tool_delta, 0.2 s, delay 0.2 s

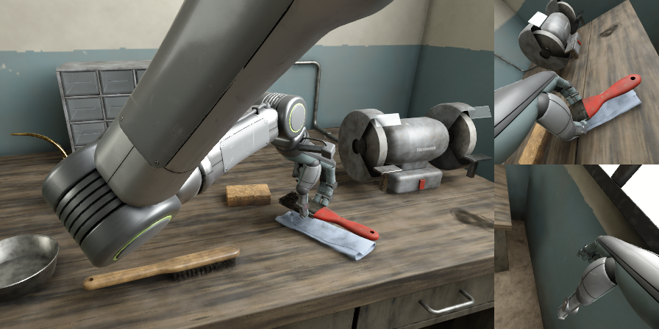R 992 162 308, 0 100 0, 47 0 88, 114, tips 18 -13 147, 25 124 148, 5 125 149, -15 125 145, -33 123 122. L 145 374 648, -1 100 0, -69 -1 -73, 46, tips 18 -24 148, 28 -88 149, 8 -88 149, -12 -51 66, -26 -50 60. Camera 435, 0 40 92, 100 -1 0

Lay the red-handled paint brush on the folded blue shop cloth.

R500500500500500500500 L503497505500500501485t501482496i499510499m500510497r500500500l500500500
